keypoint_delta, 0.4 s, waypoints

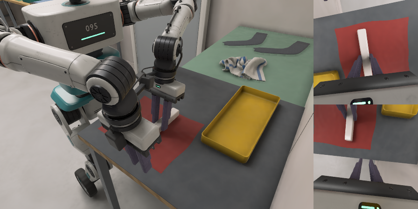R -50 424 306, 10 99 12, 76 0 -65, 26. L -4 480 501, -9 99 -11, -77 0 64, 30. Base. Camera 514, -2 62 78, 100 3 0

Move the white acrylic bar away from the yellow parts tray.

R500500500 L497511498486501513516501487
